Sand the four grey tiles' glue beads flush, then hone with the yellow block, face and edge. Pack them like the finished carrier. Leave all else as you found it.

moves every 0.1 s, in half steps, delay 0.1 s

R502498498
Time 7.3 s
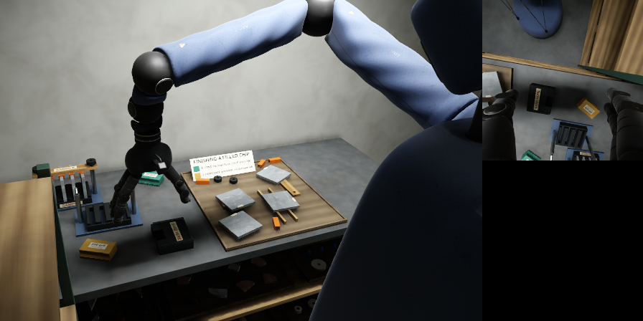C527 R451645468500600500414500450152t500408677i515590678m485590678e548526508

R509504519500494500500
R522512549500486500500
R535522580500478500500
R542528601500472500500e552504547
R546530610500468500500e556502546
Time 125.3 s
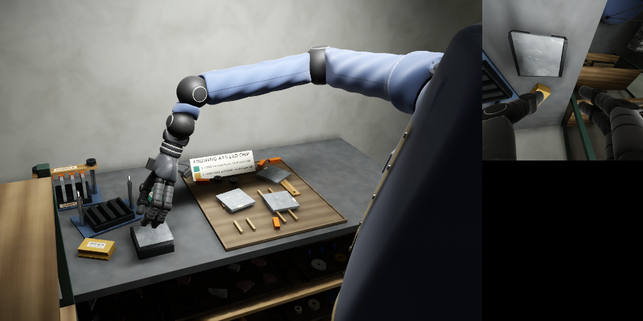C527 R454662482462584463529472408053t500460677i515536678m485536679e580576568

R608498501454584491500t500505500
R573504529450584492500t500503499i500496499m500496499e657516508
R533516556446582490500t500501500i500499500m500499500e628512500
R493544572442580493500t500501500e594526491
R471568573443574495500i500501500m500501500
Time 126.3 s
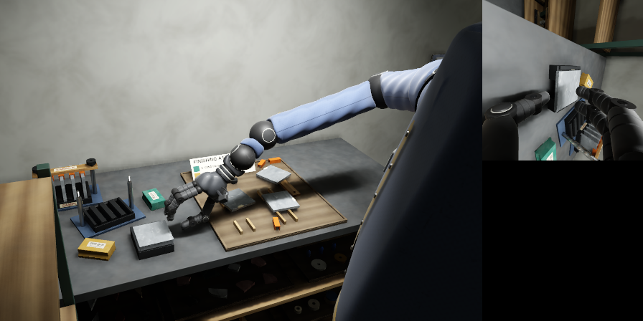C527 R462681501431565467442424473046t500465676i515533678m485534678e619592566

R495512497
hold
hold
hold
R484502490
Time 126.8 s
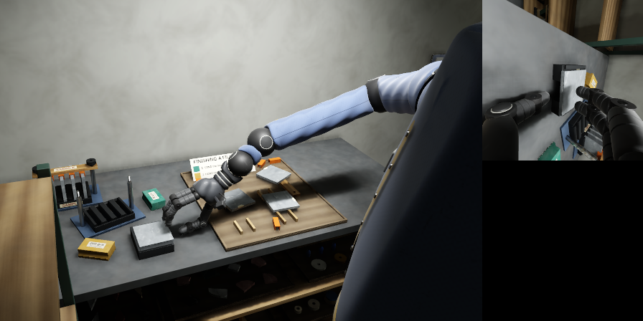C527 R461684501431565468442424473046t500465676i515533678m485534678e618593566

R469508485
R463510484500502500500
R467508485e467512497
R473504484
R478496487500498500500
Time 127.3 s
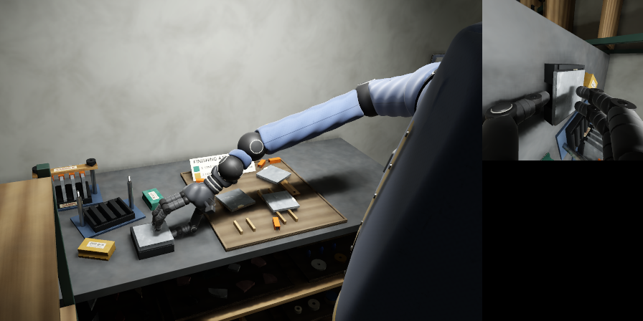C527 R452687497431564468441424473046t500465676i515533678m485534678e609597565

R485486492493490497500
R490476500487482494500
R492472503483476493500
R491472507478472491500
R492476511476470490500t500502500
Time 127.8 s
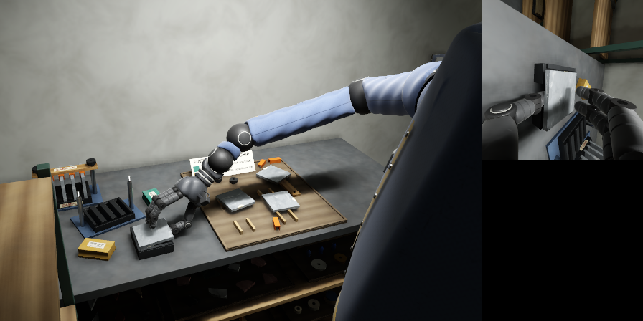C527 R450682498443562446442423473047t500464677i515533678m485534678e603595566

R488476514476468490500
R486478514476468490500
R484478517476468492500t500502500
R485480519476468492500t500502500
R482480517477468494500t500503499
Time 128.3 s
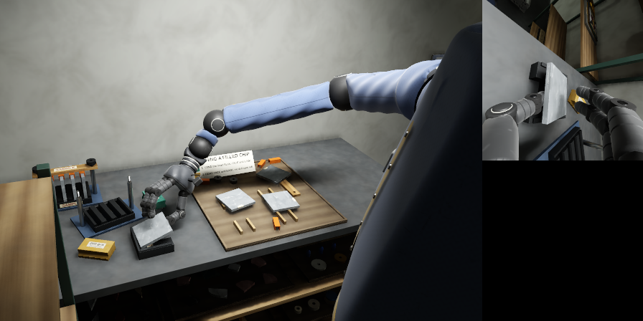C527 R447678501465552422443422474047t500464677i515533678m485534678e584592564

R480480515477468494500e379470478
R482480515479472495500
R487482508487482496500
R496490501
hold
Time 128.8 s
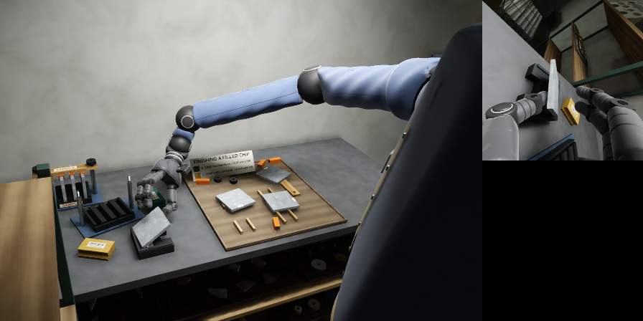C527 R444674505482540410445420475046t500465676i515533678m485534678e563587560

hold
hold
hold
Rt500501500i500495500m500495500
Rt500499500
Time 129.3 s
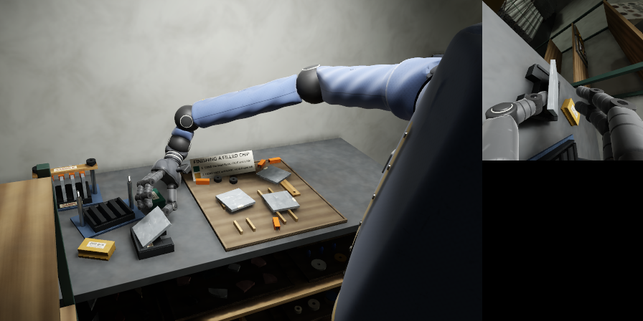C527 R444674505483541410445420475045t500466676i515533678m485533678e563587560

Ri500495500m500495500
Ri500495500m500495500
Ri500495500m500495500
Rt500500501i500495500m500495500
Rt500500501i500495500m500495500
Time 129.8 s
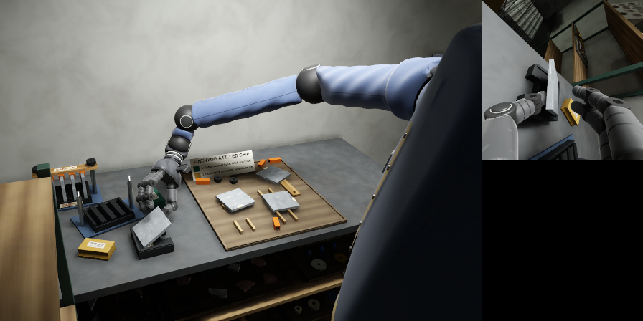C527 R444674505483541410445420475039t500463677i515525678m485525678e563587560

Rt500501500i500495500m500495500
Rt500501499i500495500m500495500
Ri500495500m500495500
Ri500495500m500495500
Rt500501500i500495500m500495500
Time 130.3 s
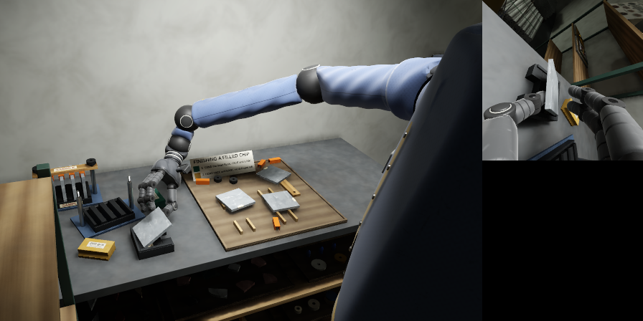C527 R444674505483541410445420475032t500462677i515517678m485517678e563587560

Ri500495500m500495500
Ri500495500m500495500
Rt500501500i500495500m500495500
Ri500495500m500495500
Ri500495500m500495500
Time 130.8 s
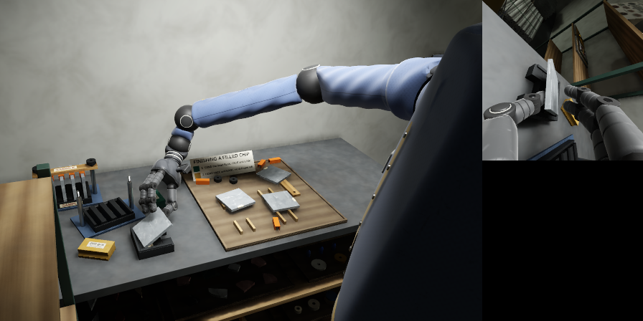C527 R444674505483541410445420475026t500462677i515511678m485511678e563587560

Rt500505499i500497499m500497499
Rt500516496i500491495m500491495
Rt500526491i500485491m500485491
Rt500529489i500482490m500482490
Rt500520492
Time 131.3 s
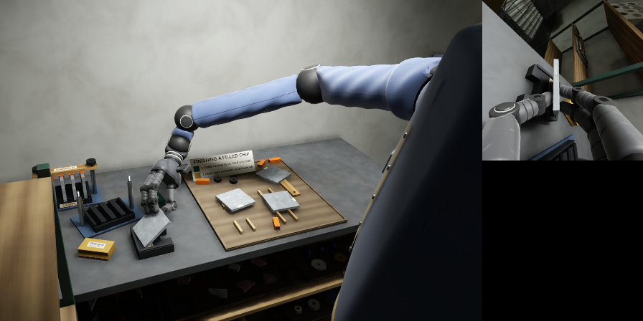C527 R444674505483541410445420475004t500475673i515501674m485502674e563587560

Rt500522492i500485493m500483492
hold
Ri500484493
Rt500523491m500482491
hold
R501492496
R501480496
R502466498
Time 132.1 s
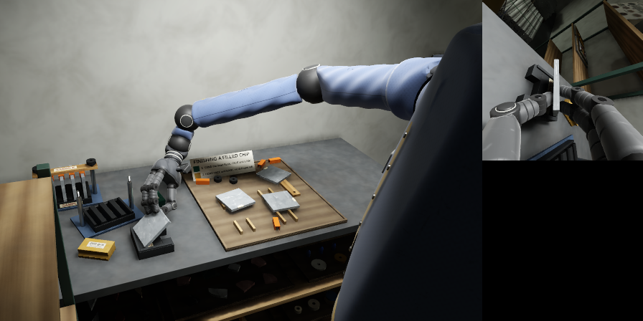C527 R444672504483541410445420475004t500475674i515501675m485501675e563586561

R500460498
R497460496500500502500i500483491m500483491
R495466495503498508500
R491470493513496518500
R489476492530490538500
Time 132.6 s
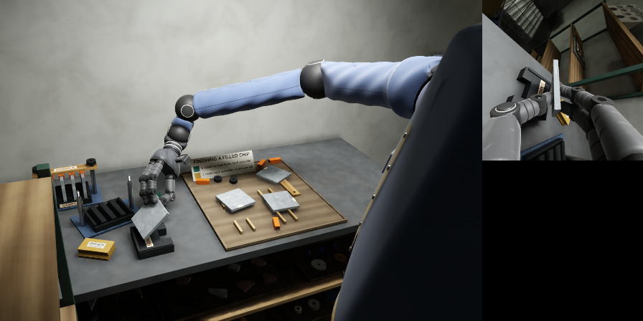C527 R442664504481544412451418470004t500475674i515501675m485501675e566582563

R488480490543484554500
R486482490549480557500
R484486490551476555500e516452512
R482488489555472552500e505448509
R480490487556470550500
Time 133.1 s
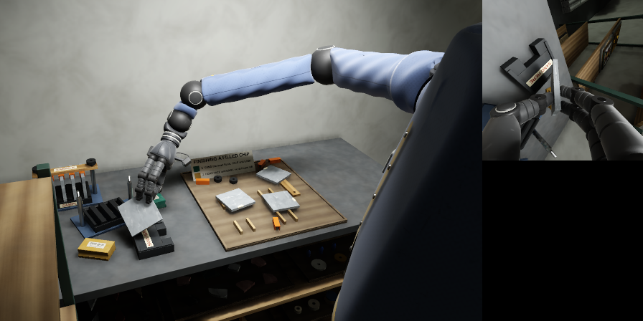C527 R437662502468569435509434426004t500475674i515501675m485502675e572570567

R480490487558468546500
R480488487559466539500
R480488487562464537500
R480490487562460533500e467452493
R480490487563458527500e451446487
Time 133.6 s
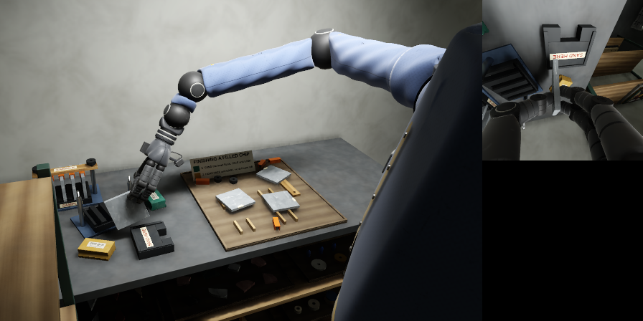C527 R432661501459583462550485414004t500475674i515501675m485502675e567557566

R479490485564458522500
R479492485566458518500
R481494485567456512500
R479490485566456506500
R479492483567456502500e407444452
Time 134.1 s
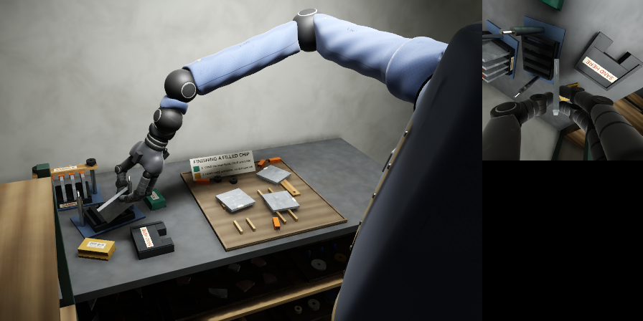C527 R426659499454589496578538450004t500475674i515501675m485501675e549544559

R479492483568454497500
R479492483567456491500
R479494485567458488500
R480496487566458482500e387468410
R479494485565458476500e390492408
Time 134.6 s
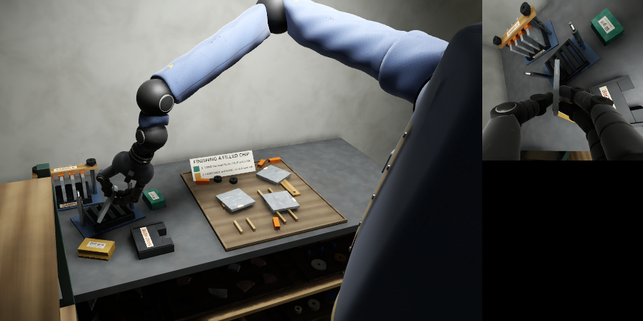C527 R420659497455584531589542515004t500474675i515501675m485501675e521530540

R479496485565462474500e389502398
R481500485564464470500e386492380
R484504486558470469500e396490377
R490514487541480477500e421498399
R495522493522490486500i500483490m500482491e449512433
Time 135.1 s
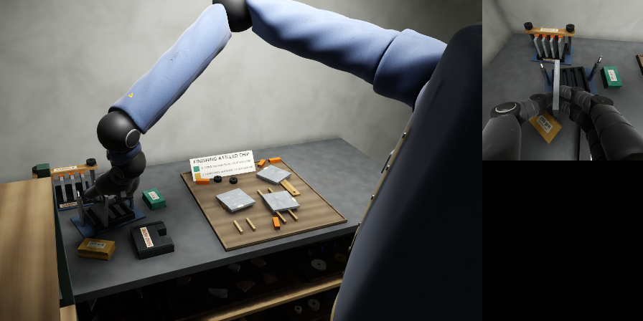C527 R414660495461570559583499556004t500474675i515501675m485501675e496527512

R498518498511498494500
R502508500506500497500
R499500496
hold
hold
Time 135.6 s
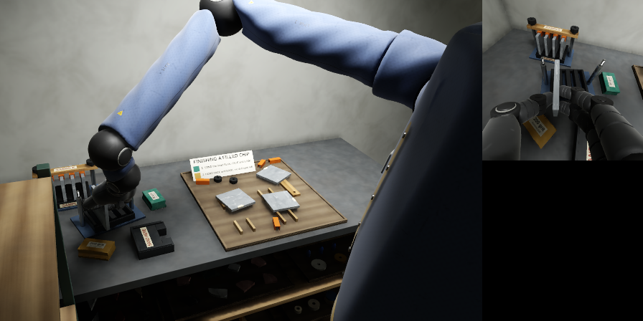C527 R414663495462569561582495557004t500474675i515501675m485501675e492529507

hold
hold
R500496502
R487494518505498503500
R470494539507496505500
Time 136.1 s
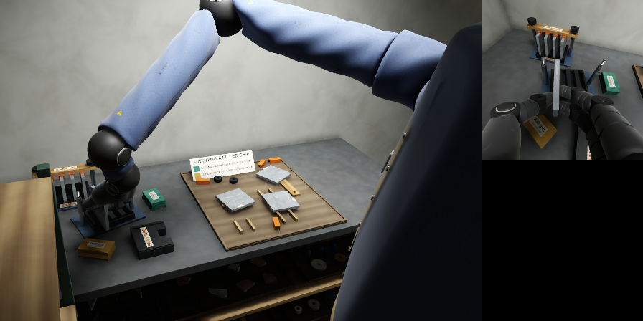C527 R412663496461568562582495557004t500474675i515501675m485501675e493529508

R459492551507496507500
R458494555507496509500
R470506541505496507500
R483518521e505538517
R493522507502498502500e509544521
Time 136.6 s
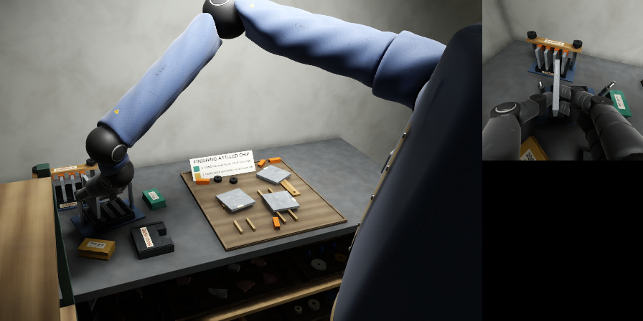C527 R403665508456564563581496559004t500474675i515501675m485501675e495533512

R500520502e509542519
R502518498501500504500e506532511
R501514496
R503508495
hold
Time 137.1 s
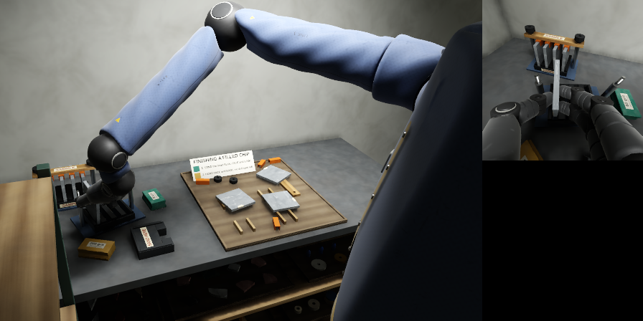C527 R403670509455563564581497559004t500474675i515501675m485501675e495540514

hold
hold
hold
R505504495498500502500e510520515
R509510495497500505500e520528525
R511508494494500503500e519530529
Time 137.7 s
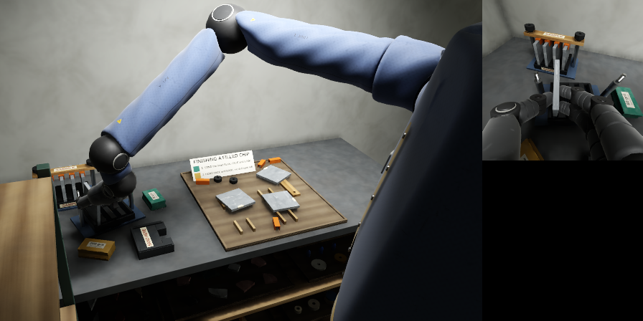C527 R404672509454563562580499559004t500474675i515501675m485501675e497543517

R507500495494498499500e521520529
R500500500489498494500
R493500507484498488500
R491502507484498490500
R495506505489498494500
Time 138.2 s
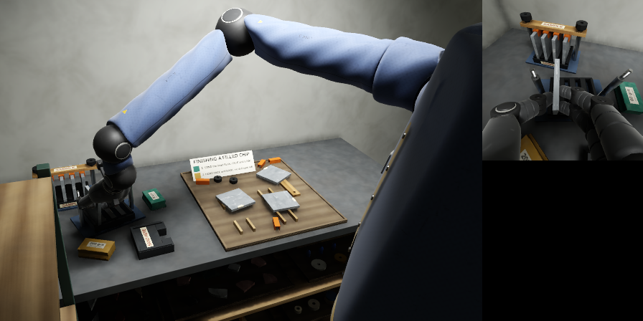C527 R403674510458573554580501560004t500474675i515500675m485501676e503544524

R498504500
hold
hold
Rt500501500i500514507m500514507
Rt500501500i500518507m500519507
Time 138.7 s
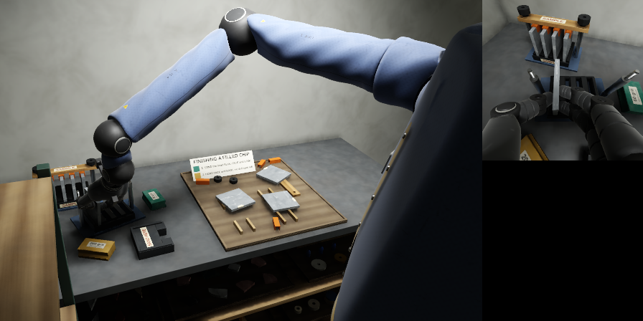C527 R403674510459574553580501560008t500474675i515505678m485505678e503544525

Rt500501500i500521507m500521507
R502500498500500498500t500500499i500510503m500509503
Rt500500499i500497499m500496499
Ri500491498m500491498
Rt500501500i500491497m500491497
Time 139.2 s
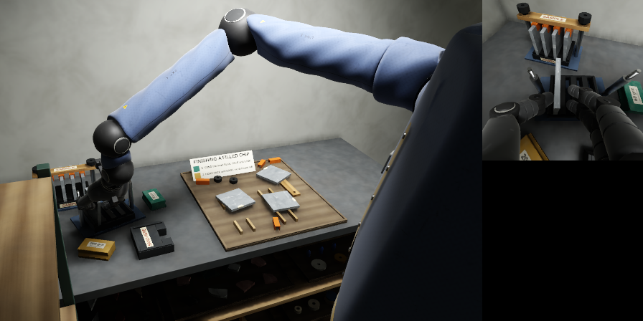C527 R403675510459575552580501560017t500473674i515513681m485513681e503544525

R502496498
Ri500497499
hold
hold
R508484489
R515470479
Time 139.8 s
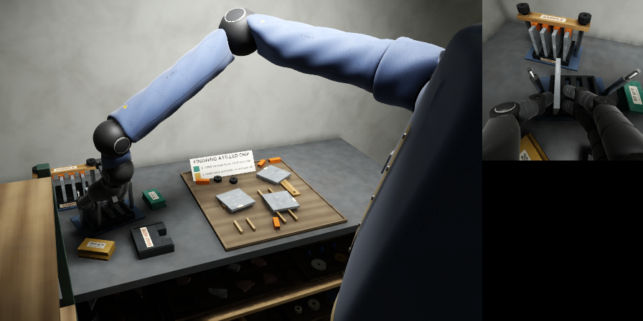C527 R404673509459575552580501561013t500473675i515509680m485510680e504544525

R518460475
R517456477
R513452482
R510452486i500501499m500501499
R506466489500502500500i500502499m500502499
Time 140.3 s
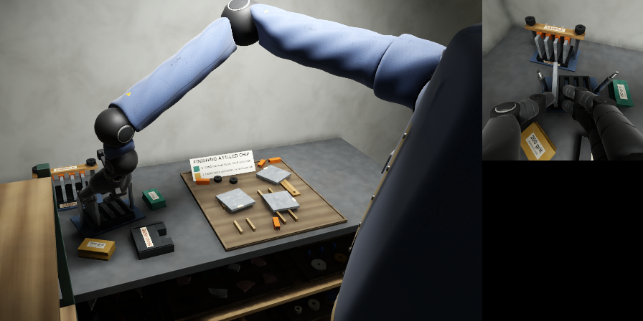C527 R407662505459575552579501561012t500474675i515509679m485509680e505536525

R501480494i500503499
Rm500502499
R501494496
R502496498i500501500m500501499
Rm500501500
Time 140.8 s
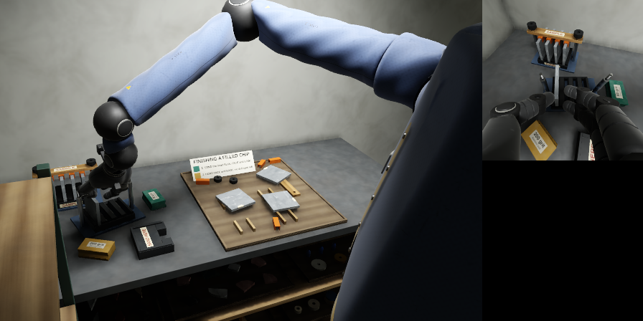C527 R407660504459575553580501560015t500474675i515512678m485512678e505535525

hold
hold
R534498513481524511500t500496502i500517500m500517500
R569500530463552522500t500487502i500525500m500525500
R594502546451570526500t500480502i500527500m500527500e591526589
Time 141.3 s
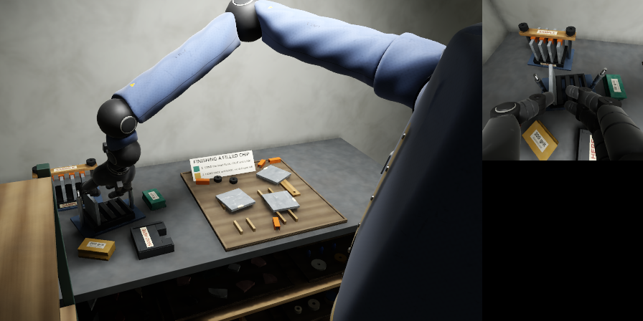C527 R414660508463578550589515543031t500470676i515524679m485524678e512537533

R603502551447580526500t500476501i500529500m500529500e603530591
R609504552447588526500t500483500m500520500e613534590
R611504551449594524500e611518578
R607502550452596520500e603494563
R603502549456592515500e604498557
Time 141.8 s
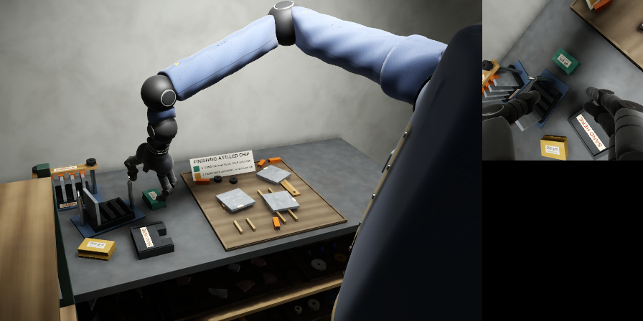C527 R446662523479592532576536446083t500446677i515552679m485552678e540540554

R605502550459596510500e605506552
R610502554460602506500e602498545
R612502553464604504500e601502539
R612504553467606499500e605520536
R614506553473608494500e604526532
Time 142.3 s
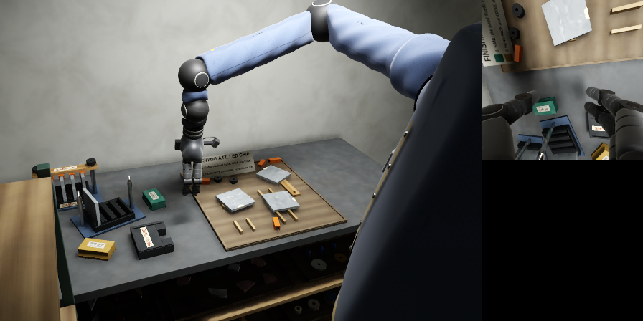C527 R476664538496599512493512401084t500446677i515553678m485552678e570541567

R612504553476608490500e597524525
R609508552479608485500e582504518
R605510550483606482500e562472509
R578520534490576485500e539476504
R545534517495536491500
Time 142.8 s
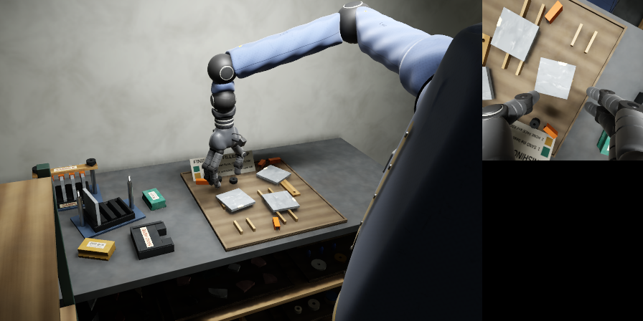C527 R501669550510599494421504439084t500446677i515553678m485552678e590540571

R519534503499512494500
R508520499
R504506497
R504500497500500500500
hold
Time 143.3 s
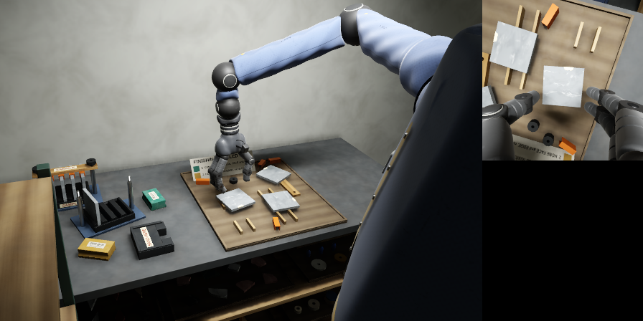C527 R503673550512599494419506441084t500446677i515553678m485552678e590542571

hold
hold
R507520491505500507500
R514540488508502515500
R516544487509502517500
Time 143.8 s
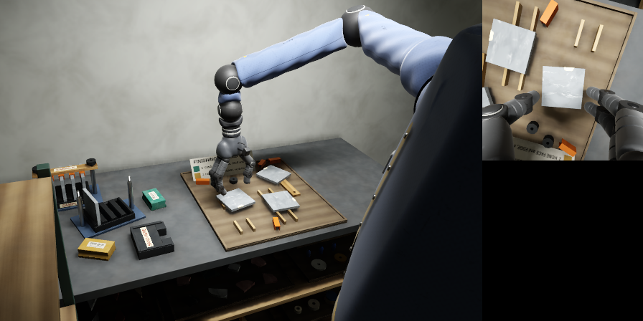C527 R505678549507600497419504442084t500446677i515553678m485553678e595545572

R513536490508502513500
R507528493505500507500e514516502
R501522496e500510500
R497510496500500502500e500506500
R502506498m500501500
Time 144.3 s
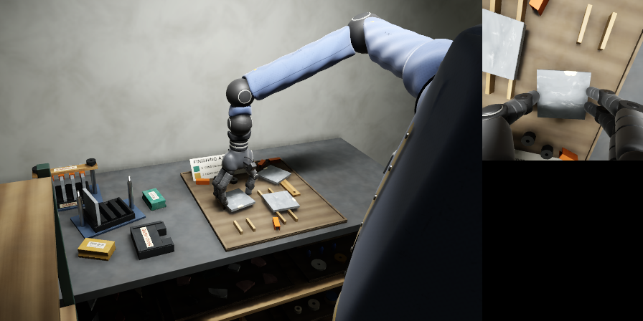C527 R506685548500600500418500442083t500446677i515552678m485552678e598548573

Ri500501500
hold
Rt500504500i500496500m500496500
R502502498t500512500i500488500m500488500
R502500498
R502500498t500512500i500488500m500488500
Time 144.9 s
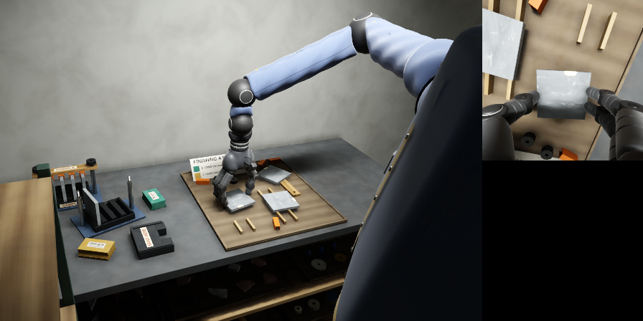C527 R506685548499600500418499442076t500451677i515549678m485549678e599548573

Rt500502500i500497500m500497500
Rt500515497i500488498m500488498
Rt500527493i500479496m500478496
Rt500530492i500476496m500475496
hold
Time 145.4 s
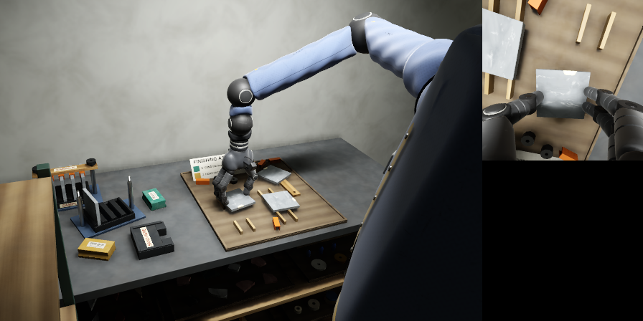C527 R505685548499600500418499442071t500454677i515548678m485548678e599548573

hold
R502486498
R502470498
R499458496
R501454494
R496458490500496500500
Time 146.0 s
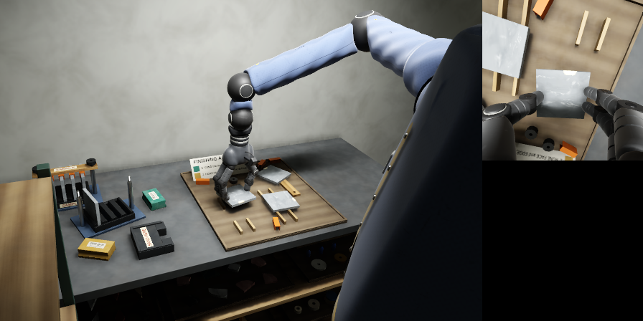C527 R506678548500600500418500442071t500454677i515548678m485548678e601546573

R491464481500490498500
R478470465500468498500e467482497
R463478447500444500500e448482494
R453484432502430500500e434484492
R449488423502424500500e425488489
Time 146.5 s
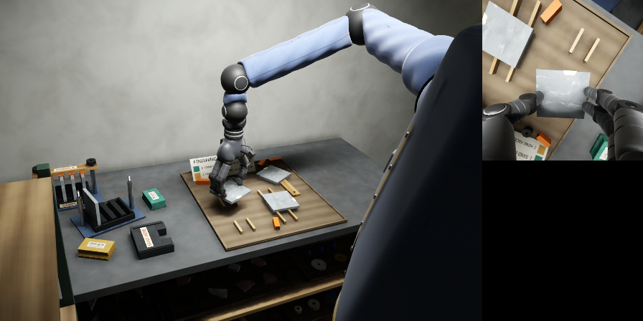C527 R498672538500600500446500416071t500454677i515548678m485548678e590541571

R447486419500422500500e421486486
R449490421500422500500e423488484
R449490423500422500500e424488481
R449488423500424500500e422486478
R457488434500438500500e432488478
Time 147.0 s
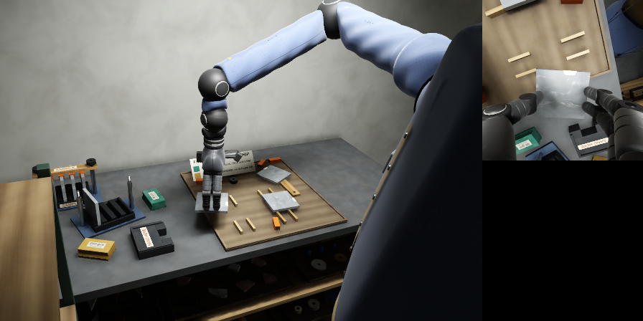C527 R484670517500600501517501401071t500454677i515548678m485548678e567537566

R468492448498452500500e455492485
R483494468498470500500
R493494483500484502500
hold
R499496496
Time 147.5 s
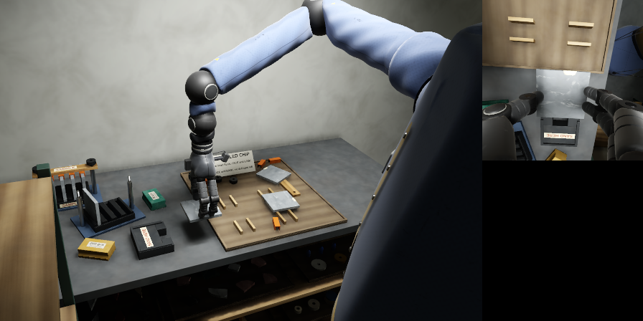C527 R479669509500600500542500409071t500454677i515548678m485548678e560535563

R499496496
hold
hold
hold
R474500486
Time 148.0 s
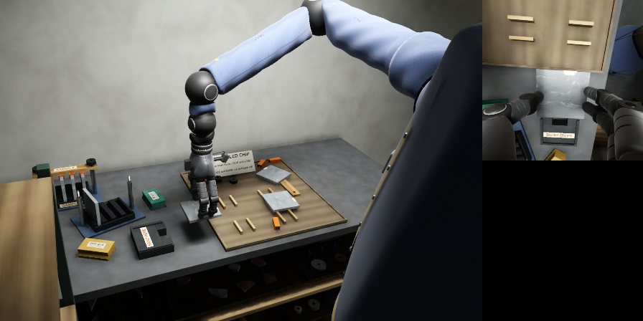C527 R479669509500600500541500409071t500454677i515548678m485548678e560535563

R445506472500498500500
R426512465500498498500
R421512462e424512465
R421512462498500500500e428514465
R423512463e432516464
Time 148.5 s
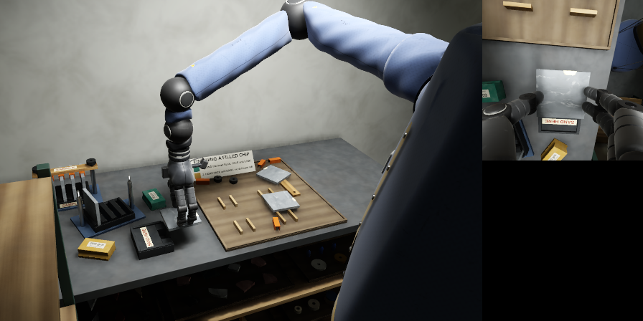C527 R460673501501600499542499409071t500454677i515548678m485548678e540538554

R426514465e433520462
R434518466e440524463
R456520479e459524474
R480522491e480522487
R497518496e496518499
